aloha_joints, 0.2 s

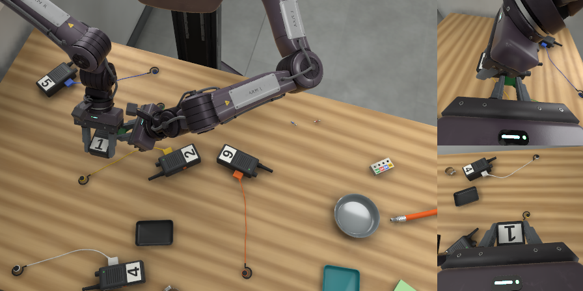R joints 116 29 -124 114 -59 -23 -6, 547 -121 122, 57 -3 -82, -6 -100 0, 55. L joints 59 28 -59 92 -66 6 -132, 489 -71 125, -5 -77 -64, -100 7 -1, 24. Torso joints 683. Base. Camera 929 260 1127, -40 -7 -91, -17 99 0
[1.032, 0.497, -1.035, 1.601, -1.150, 0.099, -2.311, 0.22, 2.023, 0.514, -2.162, 1.987, -1.024, -0.395, -0.109, 0.50, 0.683, 0.000, 0.000, 0.000]

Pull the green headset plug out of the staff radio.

[1.037, 0.496, -1.039, 1.591, -1.158, 0.108, -2.322, 0.00, 2.025, 0.519, -2.166, 1.984, -1.024, -0.386, -0.129, 0.41, 0.684, 0.000, 0.000, 0.000]
